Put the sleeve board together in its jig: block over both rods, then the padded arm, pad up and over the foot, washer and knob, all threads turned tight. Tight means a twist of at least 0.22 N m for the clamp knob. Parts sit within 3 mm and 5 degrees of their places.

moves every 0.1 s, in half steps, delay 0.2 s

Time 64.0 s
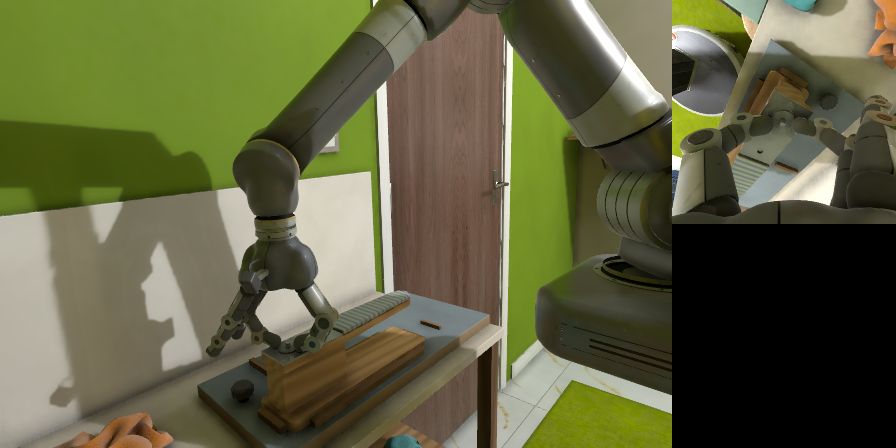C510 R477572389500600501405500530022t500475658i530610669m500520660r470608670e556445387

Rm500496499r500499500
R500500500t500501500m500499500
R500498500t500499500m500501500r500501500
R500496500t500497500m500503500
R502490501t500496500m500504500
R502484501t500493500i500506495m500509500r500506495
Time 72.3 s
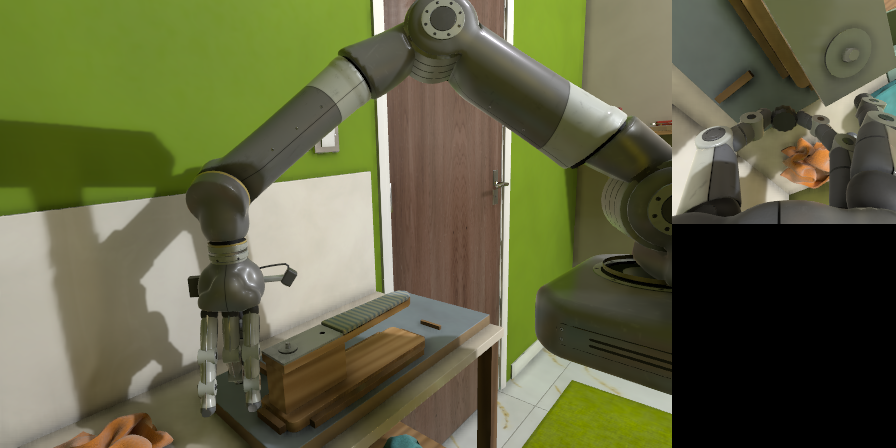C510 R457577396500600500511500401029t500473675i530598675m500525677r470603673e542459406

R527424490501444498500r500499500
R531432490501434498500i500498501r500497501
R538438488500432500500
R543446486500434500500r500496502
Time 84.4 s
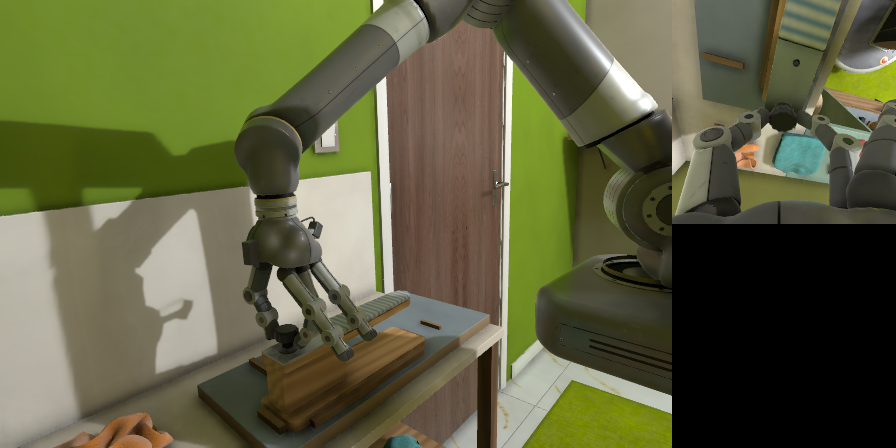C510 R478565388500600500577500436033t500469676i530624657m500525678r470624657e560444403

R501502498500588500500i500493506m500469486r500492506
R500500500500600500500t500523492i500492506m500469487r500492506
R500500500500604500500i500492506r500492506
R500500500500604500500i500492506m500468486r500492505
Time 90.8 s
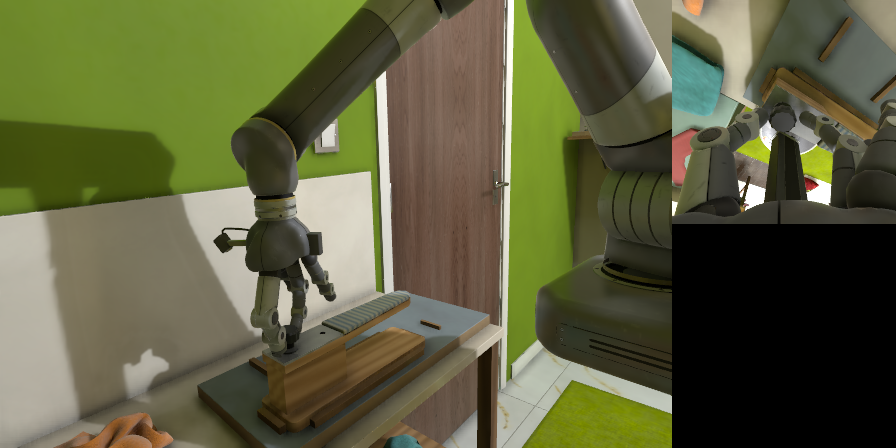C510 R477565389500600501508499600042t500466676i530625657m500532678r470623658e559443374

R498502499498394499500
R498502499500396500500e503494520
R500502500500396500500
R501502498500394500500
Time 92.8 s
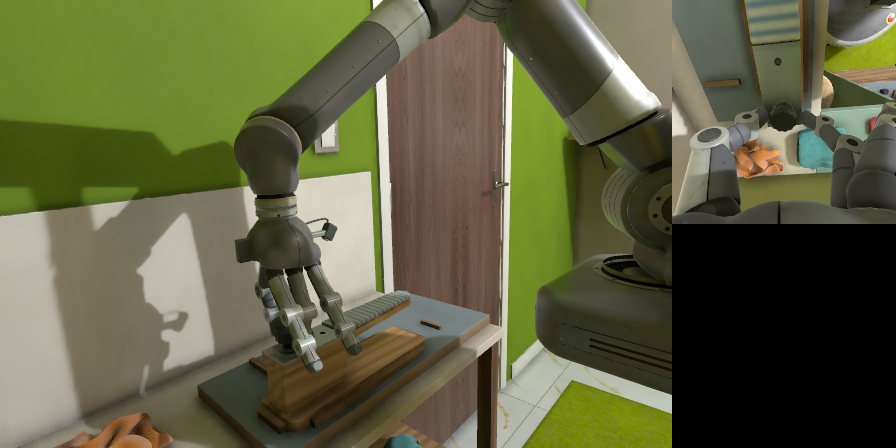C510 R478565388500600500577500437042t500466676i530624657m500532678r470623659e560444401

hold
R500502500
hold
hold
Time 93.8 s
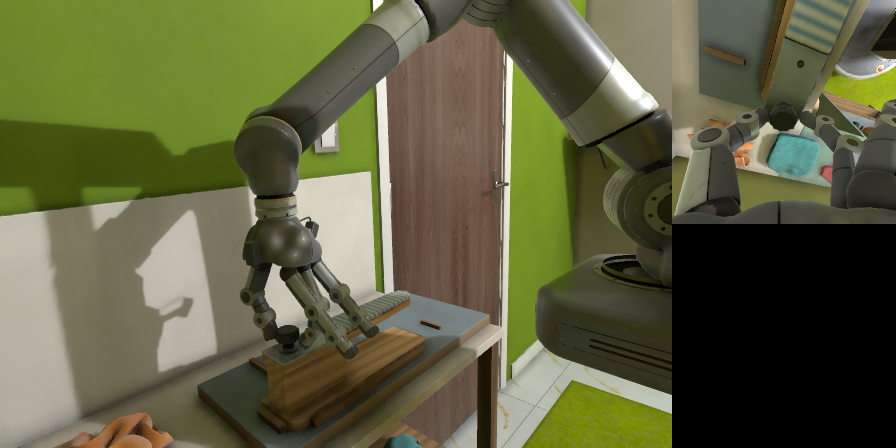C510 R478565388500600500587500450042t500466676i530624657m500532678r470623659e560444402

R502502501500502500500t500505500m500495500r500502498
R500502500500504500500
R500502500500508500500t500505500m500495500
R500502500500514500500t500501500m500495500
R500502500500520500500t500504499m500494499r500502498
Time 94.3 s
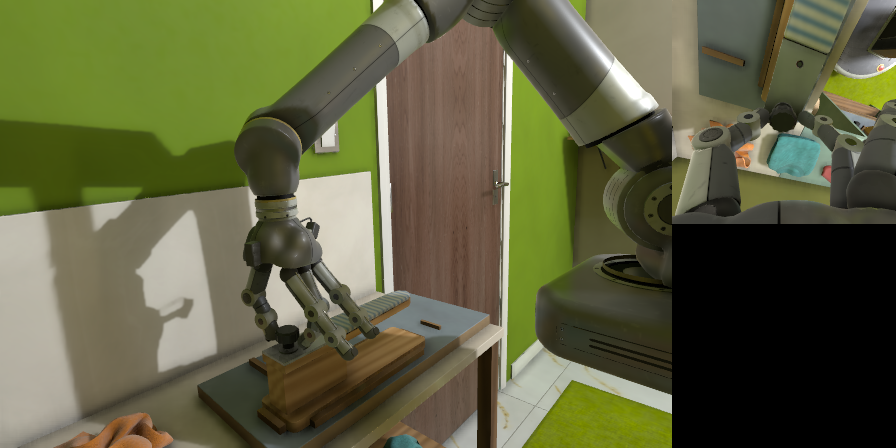C510 R478565388500600500586500448035t500469676i530624657m500528678r470622659e560444402

R500502500500530500500t500513496i500497503m500482494r500499501
R500502500500552500500t500521492i500493506m500471487r500496504
R500502500500572500500t500523492i500491508m500468486r500493506
R500500500500588500500t500523492i500492506m500468486r500491507
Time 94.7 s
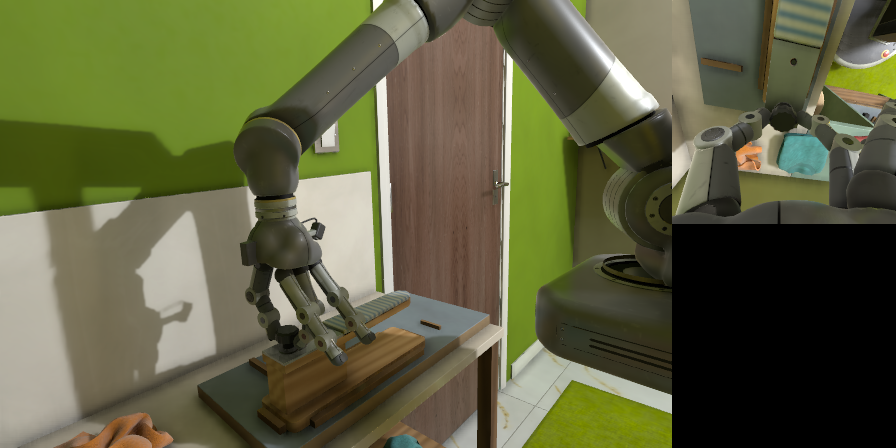C510 R478565388500600500573500432031t500471676i530623659m500525678r470621661e559444401

R500500500500598500500i500491506r500492506
R500500500500602500500t500522492i500494504r500494504
R500500500502604501500t500521492i500498501
R500500500502606501500m500469487r500496502
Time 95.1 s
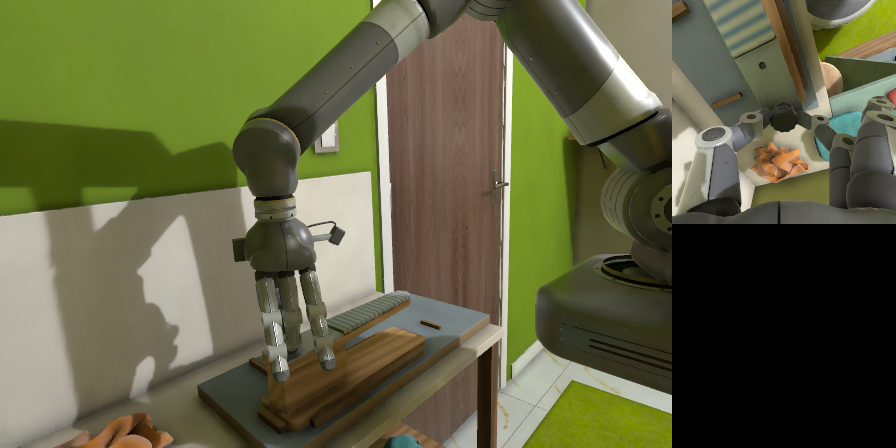C510 R477565388500600500513500401029t500472675i530608670m500525677r470611668e559443396

R500500500500604500500r500495503
R498500499500604500500r500494504
R498500499500604500500t500521493i500505497r500494503
R500500500502606501500
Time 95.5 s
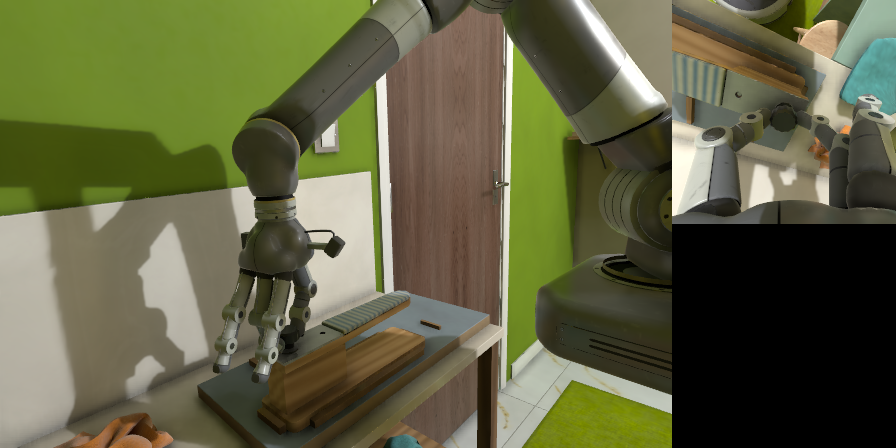C510 R477565388500600500438500421029t500472675i530603674m500525677r470606671e559443391

R499500502502604501500e505496468
R499500502500604500500m500470488r500497501
R499500502500604500500t500520493r500496502
R499500502500604500500m500471488r500495502
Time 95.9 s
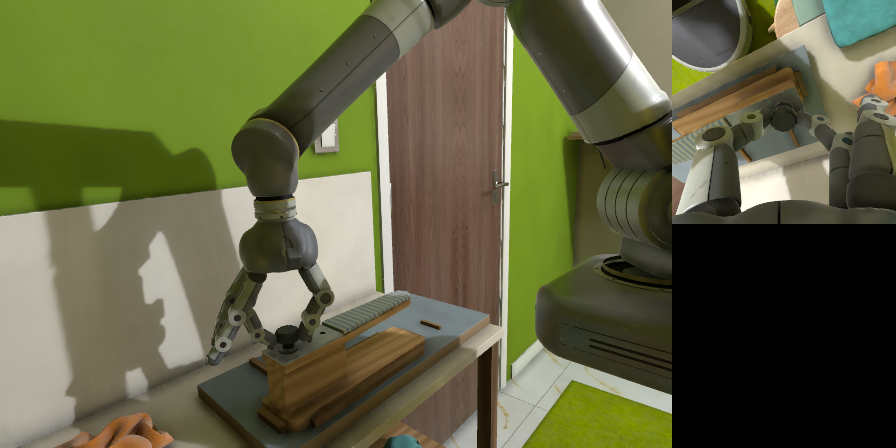C510 R477565388500600500401500490029t500472676i530607671m500525677r470600674e559442385

R500500500500604500500
R502500501500604500500m500472488
R502500501500600500500
R502500501502574501500
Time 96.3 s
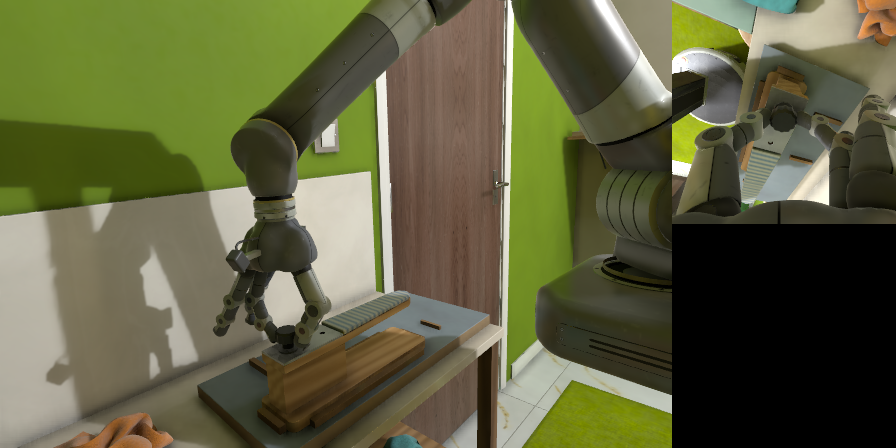C510 R477565389500600500423500564029t500472676i530608671m500525677r470595676e559443380

R502500501502548501500
R502500501500536500500
R502500501500534500500
R502500501500534500500
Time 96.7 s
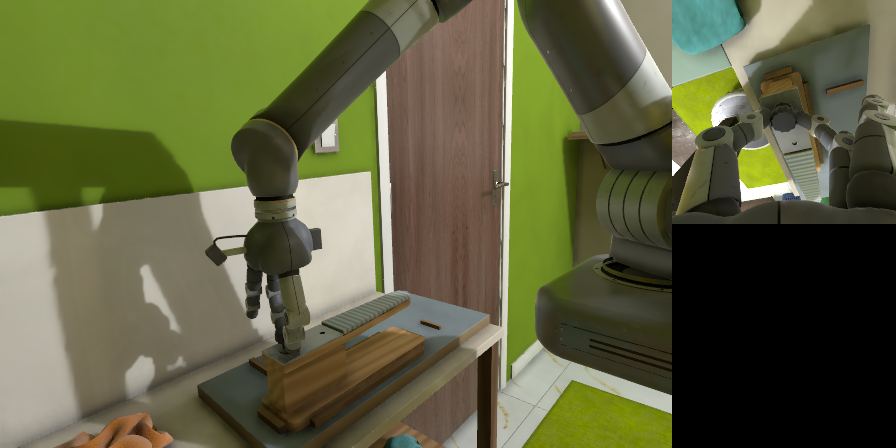C510 R477565389500600500465500594029t500472676i530608671m500525677r470595676e559443377

R502500501500534500500
R502500501500534500500
R502500501500534500500
R502500501500534500500
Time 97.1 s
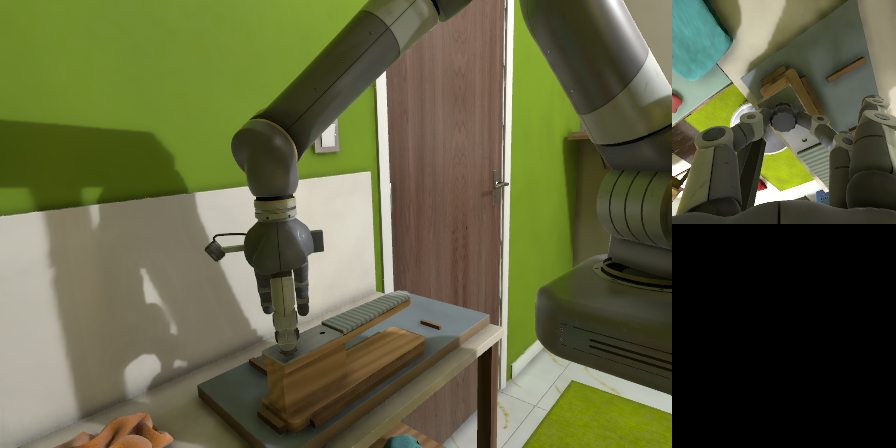C510 R477565389500600500491500600029t500472676i530608671m500525677r470595676e559443375

R502500501500534500500
R502500501500534500500
R502500501500540500500e502500482
R502500501500564500500
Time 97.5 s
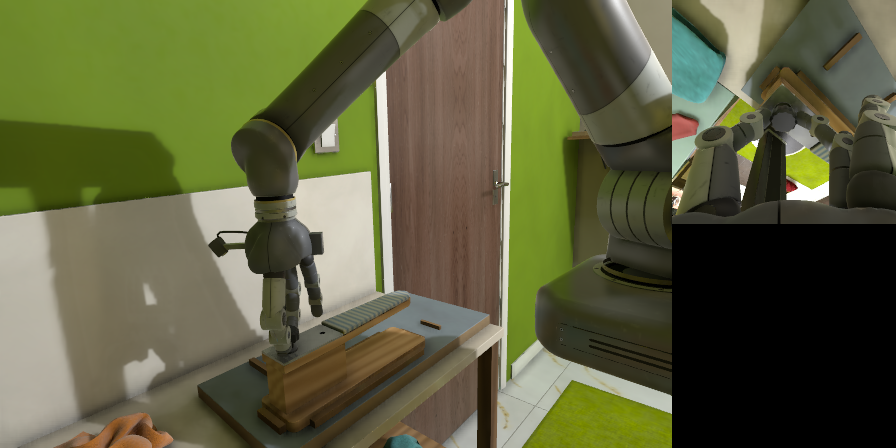C510 R477565389500600500520500598029t500472676i530608671m500525677r470595676e559443374

R502500501500590500500
R502500501500602500500
R503500499500604500500
R503500499500606500500
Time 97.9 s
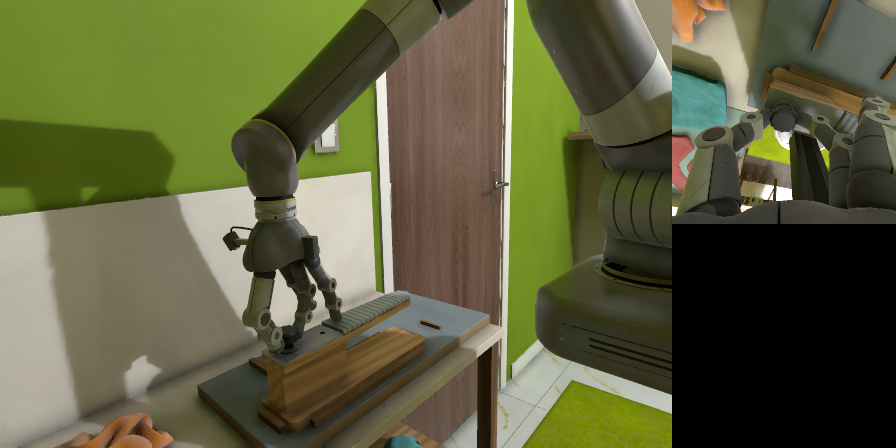C510 R477565389500600500566500575029t500472676i530608671m500525677r470595676e558445368

R503500499500606500500
R503500499500604500500
R503500499500600500500
R502500501500582500500
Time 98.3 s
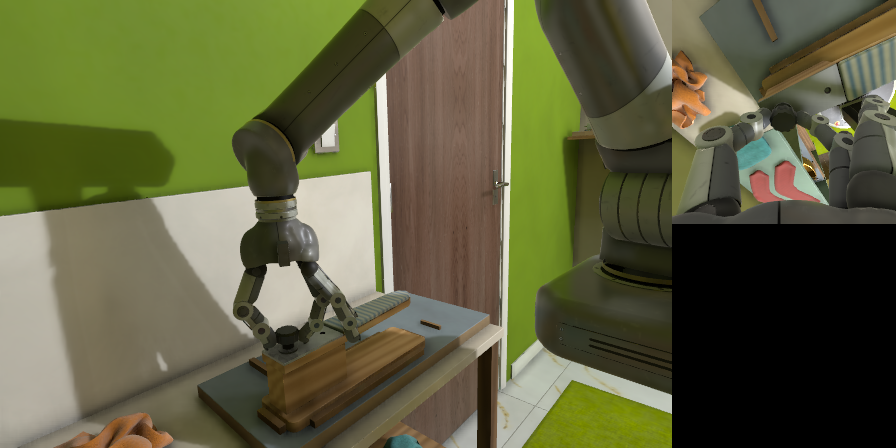C510 R477566388500600500600500504029t500472676i530608671m500525677r470595676e558447360

R500500500501558498500e499516461
R500500500500530500500
R500500500500510500500
R502500501
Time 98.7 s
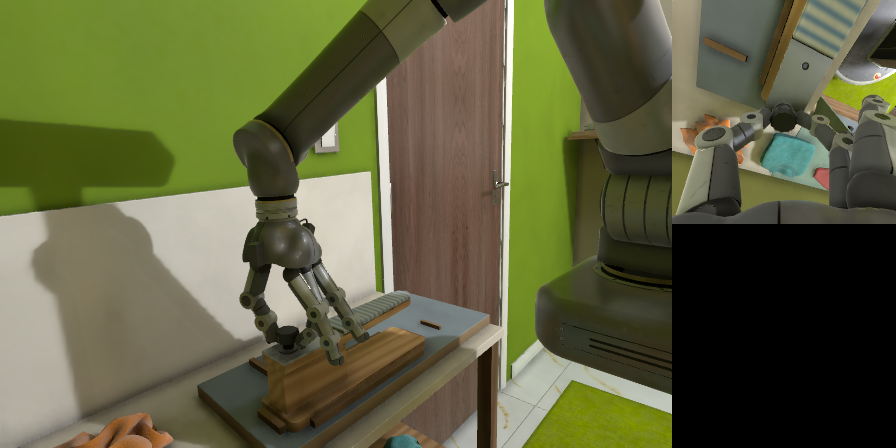C510 R477566388500600500587500451029t500472676i530608671m500525677r470595676e557450353

hold
hold
hold
R500500500500498500500t500510497m500485495
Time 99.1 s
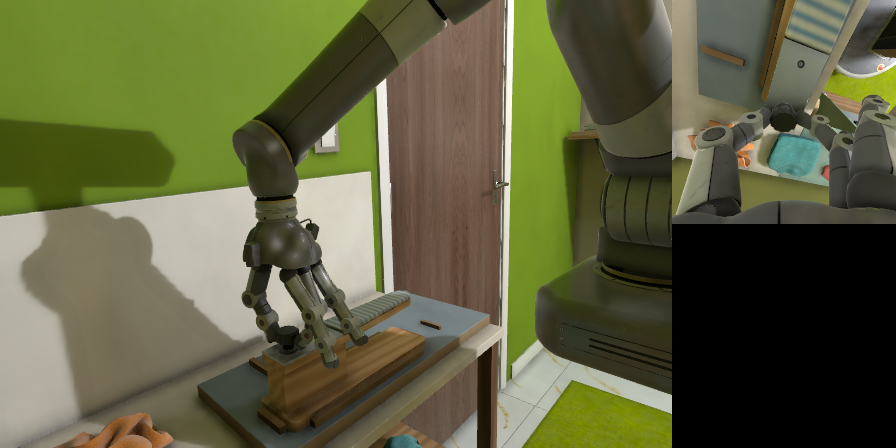C510 R478566388500600499586500450029t500472676i530608671m500525677r470595676e557450353

R502500501500496500500t500499500m500499500
R502500501500490500500t500498500m500501500
R502500501500482500500t500498500m500502500
R500502500500460500500t500497500m500503500
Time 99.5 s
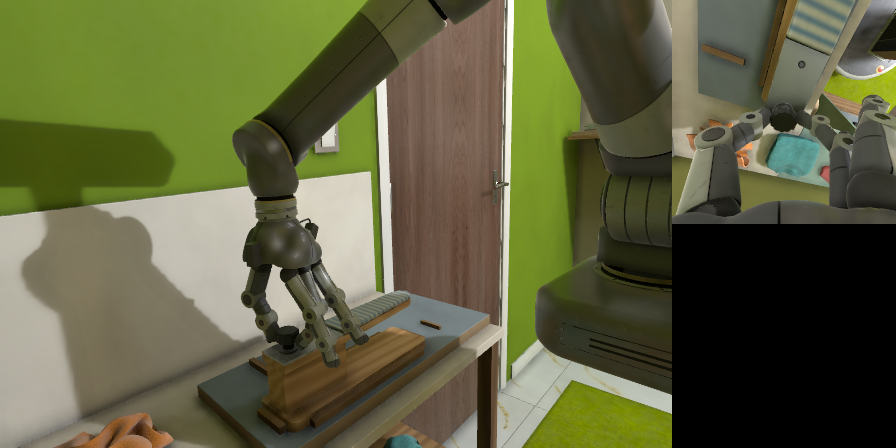C510 R478565388500600500588500453033t500470676i530608671m500526678r470595676e557450353

R500502500500436500500t500496500i500505497m500505500r500509496
R500502500500416500500i500511492r500517491
R501502503500402500500t500498500r500517490
R501502503500396500500i500506495r500516489
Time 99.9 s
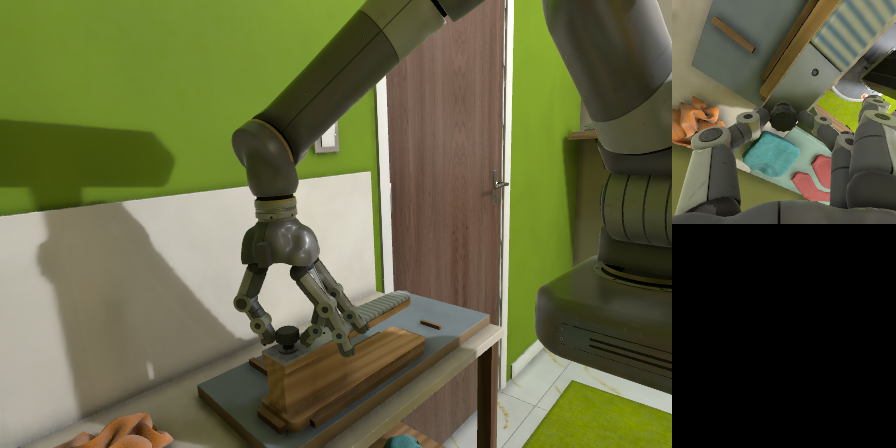C510 R478565388500600500600500497041t500466676i530611668m500531678r470603673e557448359

R500502500499394502500i500505495r500514489
R500500500500394500500i500507494r500511492
R499500502500394500500i500508494r500507495
R497502501498394499500
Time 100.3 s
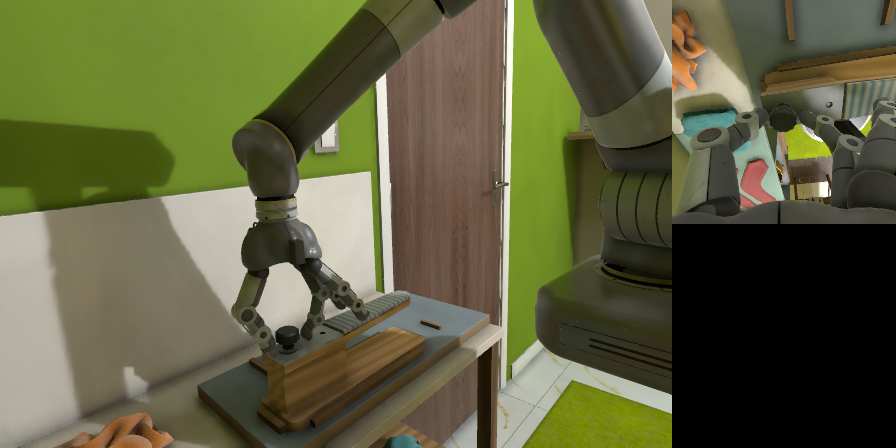C510 R478565389500600500572499570043t500466676i530620661m500532678r470621660e558445367

R500502500498396499500
R500502500500394500500
R500502500500394500500r500501499
R500502500500396500500
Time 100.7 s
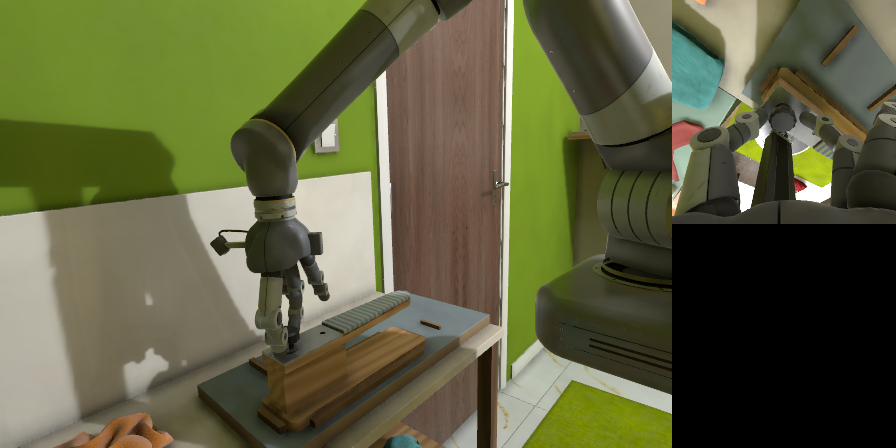C510 R477565389500600500498500600043t500466676i530623658m500532678r470623658e559443374

R500502500500396500500r500502498e505496521
R500502500498394499500
R500502500498394499500
R500502500500394500500
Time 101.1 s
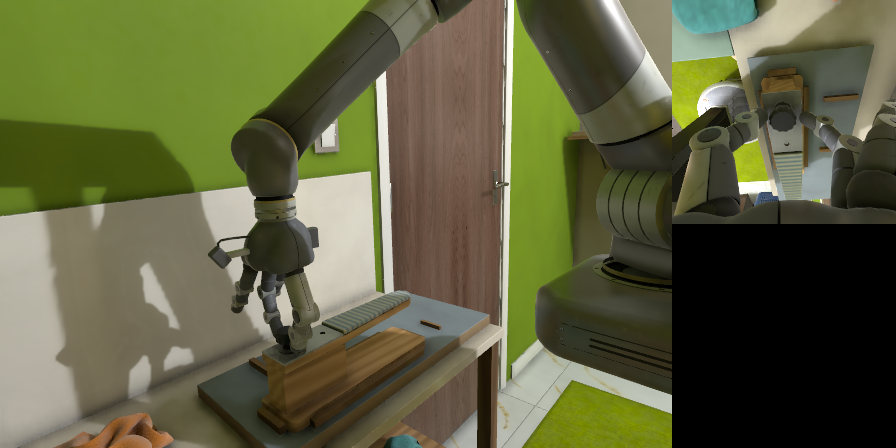C510 R477565388500600500420500560043t500466676i530623658m500532678r470623659e559443380

R501502498500394500500
R501502498500394500500
R500502500500396500500
R500502500500394500500
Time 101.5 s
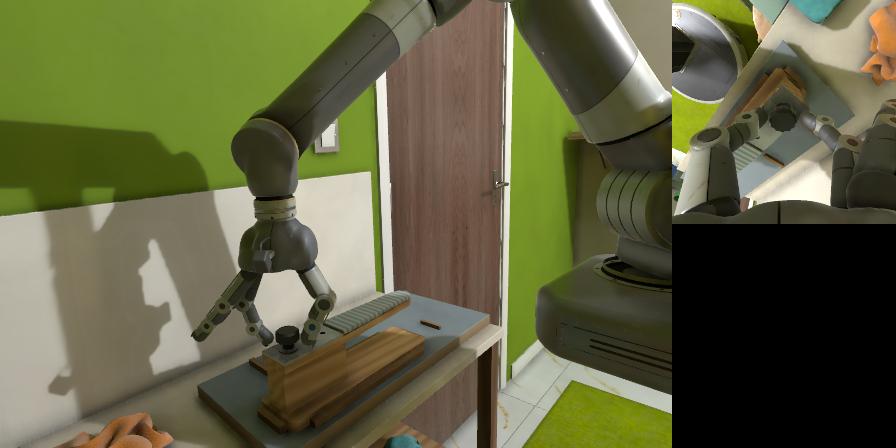C510 R477565388500600500400500493043t500466676i530623658m500532678r470623659e559442386

R501502498500394500500
R502502501500396500500
R502502501500394500500e505498517
R502502501500394500500
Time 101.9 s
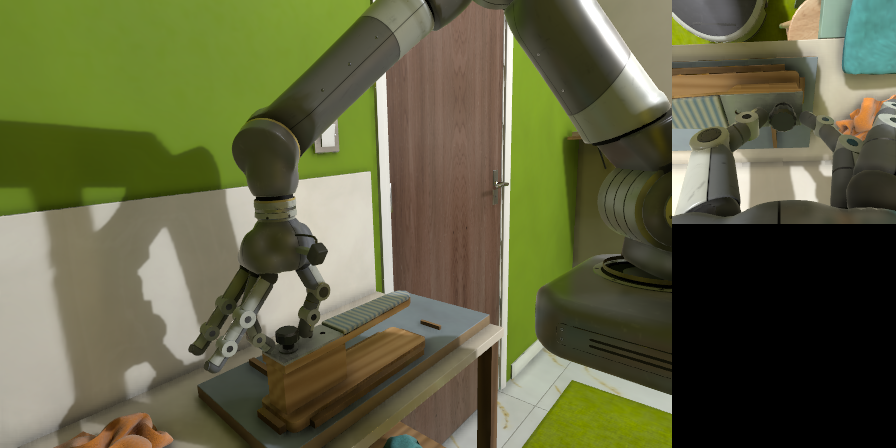C510 R477565388500600500437500423043t500466676i530623658m500532678r470623659e560442391

R501502498500394500500
R500502500500394500500
R501502503500394500500
R502502501500396500500
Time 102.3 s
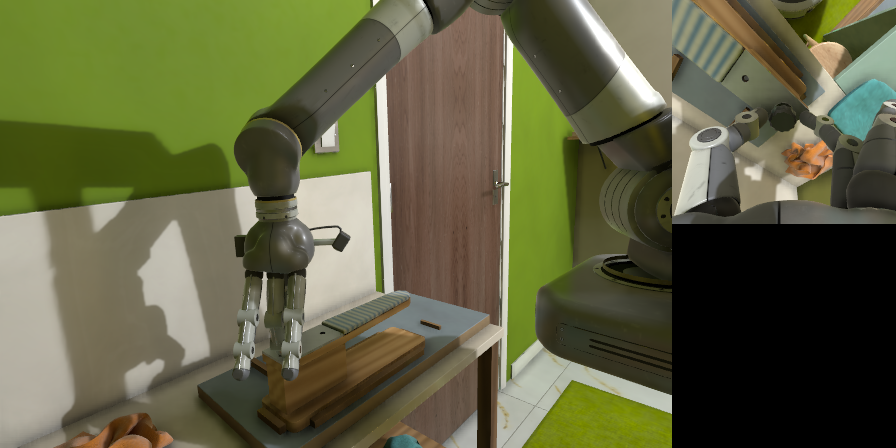C510 R477565388499600500513500401043t500466676i530623658m500532678r470623659e560443396

R502502501500398500500
R500502500500412500500
R500502500500432500500
R500502500500462500500
